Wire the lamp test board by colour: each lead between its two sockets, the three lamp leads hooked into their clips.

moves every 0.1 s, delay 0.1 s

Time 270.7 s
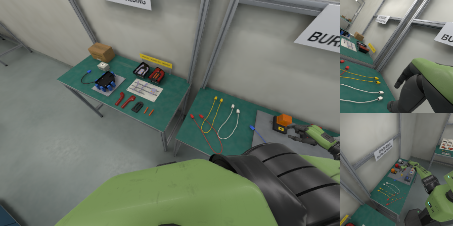C561 R656647302475587543468451581019t515523624i515570625m506544574r490540566e617586248

R501492524496506507500
hold
R501500501
hold
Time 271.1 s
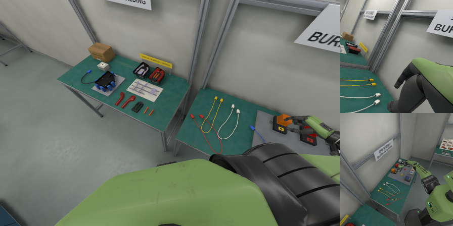C561 R656645308472587541476453585019t515523624i515570625m506544574r490540566e618584249

R500500500
R500499500500501500500 B499500499
B496500489
B490500473
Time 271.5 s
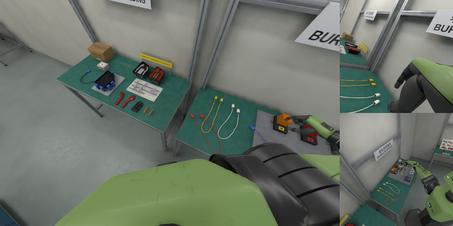C561 R657644308472587541476453585019t515523624i515570625m506544574r490540566e618584249

R500500497 B485501458
R501499495 B484501456
B489500468
hold
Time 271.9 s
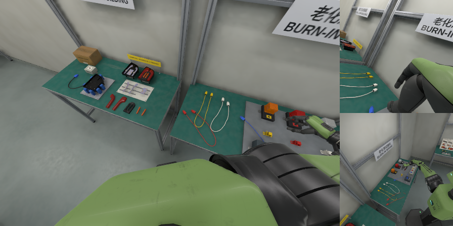C561 R656644309472587541476452584019t515523624i515570625m506544574r490540566e617584252

R496500506
hold
hold
hold
